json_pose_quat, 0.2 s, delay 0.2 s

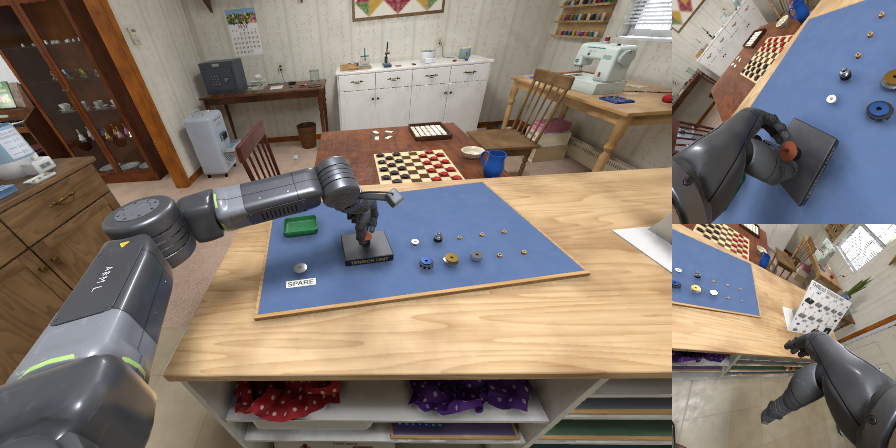R 428 -264 300, 0 0 -100, 100 0 0, 96, tips 15 -12 123, 21 106 124, 4 106 125, -13 107 122, -28 104 102. L 622 287 71, 0 0 -100, -99 -12 0, 37, tips 15 -21 124, 24 -73 125, 6 -73 125, -10 -40 66, -21 -39 59. Base. Head 31 29. Camera 160 53 491, 66 46 -60, 52 -85 -8
{"right": {"position": [0.428, -0.264, 0.300], "rotation": [0.002, -0.706, -0.708, 0.001], "gripper": 0.096, "thumb": [0.015, -0.012, 0.123], "index": [0.021, 0.106, 0.124], "middle": [0.004, 0.106, 0.125], "ring": [-0.013, 0.107, 0.122], "little": [-0.028, 0.104, 0.102]}, "left": {"position": [0.622, 0.287, 0.071], "rotation": [0.000, 0.750, -0.662, 0.001], "gripper": 0.037, "thumb": [0.015, -0.021, 0.124], "index": [0.024, -0.073, 0.125], "middle": [0.006, -0.073, 0.125], "ring": [-0.010, -0.040, 0.066], "little": [-0.021, -0.039, 0.059]}, "base": [0.000, 0.000, 0.000], "head": [0.550, 0.500]}

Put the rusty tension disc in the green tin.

{"left": {"position": [0.622, 0.287, 0.068], "gripper": 0.012, "thumb": [0.015, -0.028, 0.124], "index": [0.024, -0.065, 0.125], "middle": [0.006, -0.065, 0.125]}}
